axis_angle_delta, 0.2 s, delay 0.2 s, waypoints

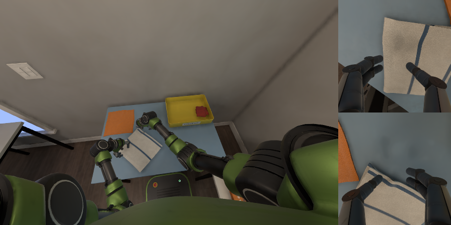R 546 128 846, 15 -3 -99, -14 -99 0, 50, tips 0 -35 146, 12 33 147, -12 33 146. L 375 285 856, -3 -2 -100, 69 -72 0, 49, tips 0 34 146, 12 -33 147, -12 -33 146. Base. Head -8 56. Camera 104 -8 1698, 55 -8 -83, -14 -99 0

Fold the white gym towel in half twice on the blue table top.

right position: -2.6 -2.5 1.4; rotation: 0.11 0.37 -0.92 21.7; gripper: 5.1; thumb: 0.0 0.0 0.0; index: 0.0 0.0 0.0; middle: 0.0 0.0 0.0
left position: -1.3 -1.1 0.5; rotation: 0.41 0.86 0.30 3.3; gripper: 5.0; thumb: 0.0 0.0 0.0; index: 0.0 0.0 0.0; middle: 0.0 0.0 0.0
base: 0.0 0.0 0.0
head: -0.7 -0.3
